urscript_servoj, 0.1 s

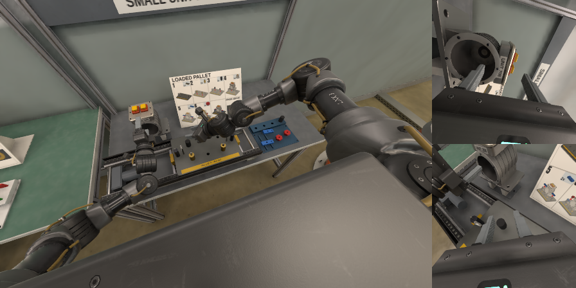R joints 80 32 -117 111 -6 -34 -89, 550 -48 187, 53 58 -62, 74 -67 0, 41. L joints 31 22 -76 91 63 -29 -66, 646 157 211, 100 -1 1, -1 0 100, 81. Torso joints 838. Base. Camera 116 -22 740, 51 -18 -84, -34 -94 0
servoj([1.3907, 0.5554, -2.0387, 1.9393, -0.1110, -0.5997, -1.5465]) # right
rq_move(161) # right
servoj([0.5457, 0.3837, -1.3179, 1.5941, 1.0990, -0.5022, -1.1503]) # left
rq_move(67) # left
set_torso([0.838])
set_base([0.000, 0.000, 0.0000])

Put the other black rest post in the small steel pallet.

servoj([1.4470, 0.6680, -2.0674, 2.0172, -0.1434, -0.6258, -1.4772]) # right
rq_move(154) # right
servoj([0.5465, 0.3843, -1.3174, 1.5966, 1.0989, -0.5047, -1.1520]) # left
set_base([0.000, 0.000, 0.0003])
